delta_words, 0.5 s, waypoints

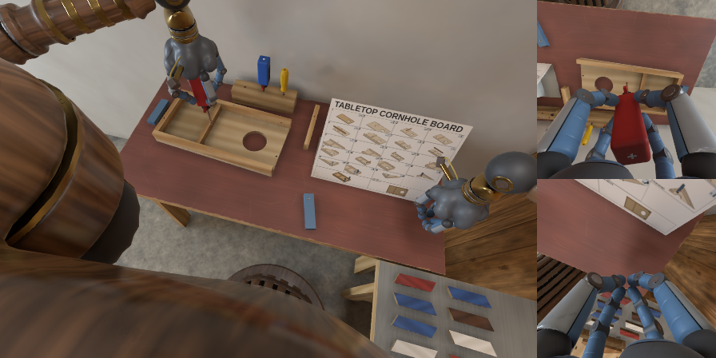R 466 718 230, 0 100 0, 84 0 -54, 11, tips 0 -15 179, 16 0 179, 0 15 179, -16 0 179. L -187 542 538, -2 100 3, -83 0 -56, 47, tips 0 32 178, 27 -5 176, -8 -35 178, -40 5 179. Base. Camera 877, 0 90 45, 100 0 0

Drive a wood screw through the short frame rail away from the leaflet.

R right 0 tipaway 0 close 1t500500499i500500499m500500499r500500500 L up 1 tipaway 0 close 16t500477488i475510485m494534481r546490470 B490469436
